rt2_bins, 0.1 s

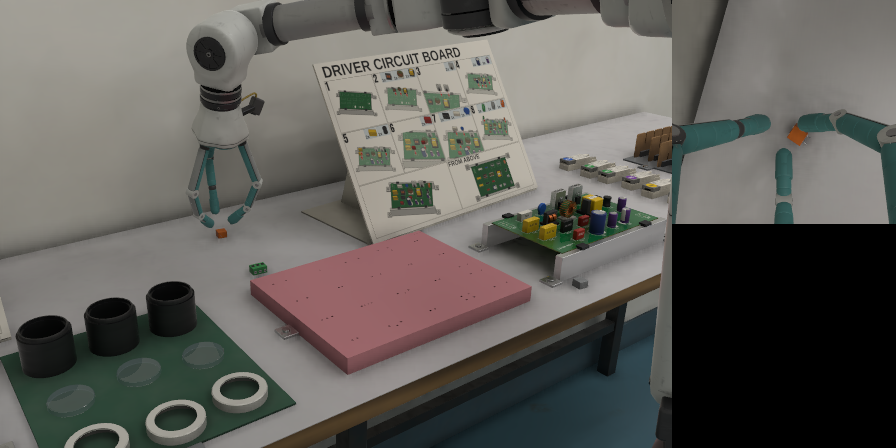R 743 -401 31, 21 -15 -97, -79 55 -26, 28, tips 0 -20 200, 18 10 199, -17 10 200. Base. Camera 47 425 457, 46 -80 -38, -87 -50 0

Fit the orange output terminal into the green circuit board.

0 128 128 126 128 128 128 215 128 128 128 128 128 128 128 128 128 128 128 128
